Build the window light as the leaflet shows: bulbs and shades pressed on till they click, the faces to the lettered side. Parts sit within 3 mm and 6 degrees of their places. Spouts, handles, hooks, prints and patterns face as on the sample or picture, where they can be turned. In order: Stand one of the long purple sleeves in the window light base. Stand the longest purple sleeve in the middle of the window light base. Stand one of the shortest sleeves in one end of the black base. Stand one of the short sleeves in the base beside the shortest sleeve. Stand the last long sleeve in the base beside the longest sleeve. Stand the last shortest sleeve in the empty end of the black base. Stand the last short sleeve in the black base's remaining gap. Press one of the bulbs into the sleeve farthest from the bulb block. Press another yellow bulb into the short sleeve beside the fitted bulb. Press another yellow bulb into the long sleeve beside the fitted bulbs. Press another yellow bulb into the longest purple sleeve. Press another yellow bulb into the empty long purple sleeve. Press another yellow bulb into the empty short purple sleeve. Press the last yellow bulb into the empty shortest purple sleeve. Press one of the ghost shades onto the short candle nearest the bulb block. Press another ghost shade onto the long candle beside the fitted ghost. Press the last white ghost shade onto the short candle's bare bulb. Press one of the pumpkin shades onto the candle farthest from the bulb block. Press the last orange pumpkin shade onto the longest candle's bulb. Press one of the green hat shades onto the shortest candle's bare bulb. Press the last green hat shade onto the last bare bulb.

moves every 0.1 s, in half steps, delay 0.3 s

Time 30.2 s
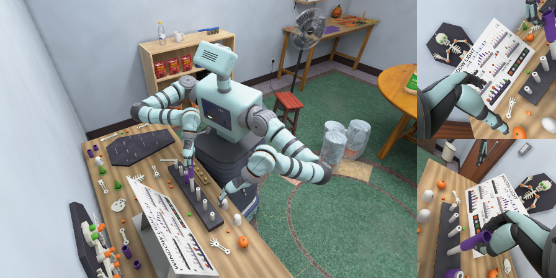C540 R476685428500600500478500402020t513522605i520555606m506555605e415653485 L518677377500600500593500537081t513510603i518411604m503410605e601669400

R501506504499500504500i500499500m499500500
R501506506
R501508506498500502500t500502500
R501512504m501500500
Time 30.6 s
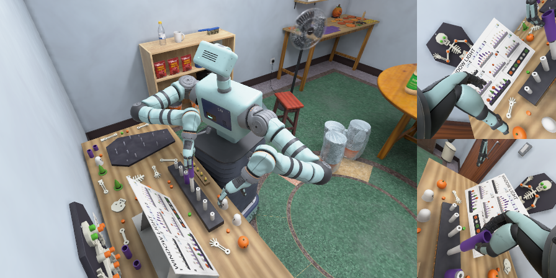C540 R476686428499600500478500402021t513522605i520555606m506555605e416654484 L518677377500600500593500537081t513510603i518411604m503410605e601669400

R501518504
R501512504
hold
hold
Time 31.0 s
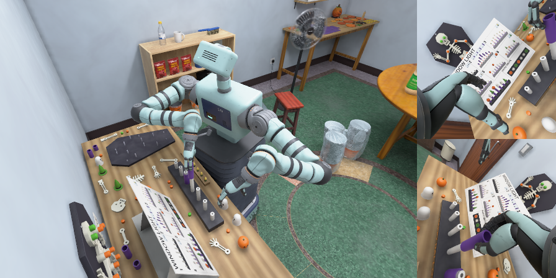C540 R476689428497600499478498402021t513522605i520556606m505556605e416656484 L518677377500600500593500537081t513510603i518411604m503410605e601669400

R501514504
R499532504
R498546502
R498556502
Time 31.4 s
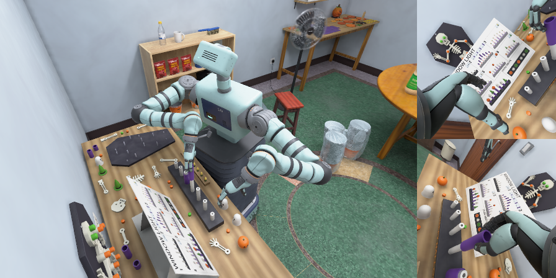C540 R476691428497600499478498402021t513522605i520556606m506556605e416657485 L518677377500600500593500537081t513510603i518411604m503410605e601669400

R501560504
R501558504
R501550504
R501538504t500501499
